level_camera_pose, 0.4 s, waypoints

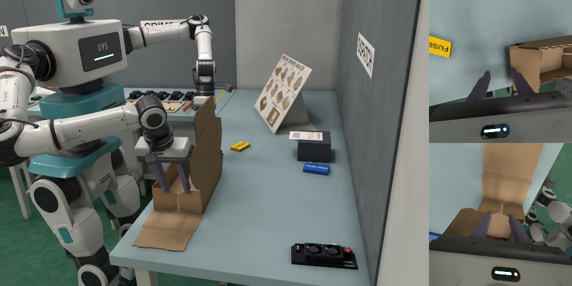R -128 482 867, 10 94 34, -97 2 23, 51. L -56 486 1173, -6 97 -24, -22 -24 -95, 60. Base. Camera 564, -2 38 92, 100 5 0
R468620467510594534403502523051 L486622543494597476478476405060 B500500500

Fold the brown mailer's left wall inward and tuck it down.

R467625467508594533403500523052 L483619533494597476478475406060 B501500500
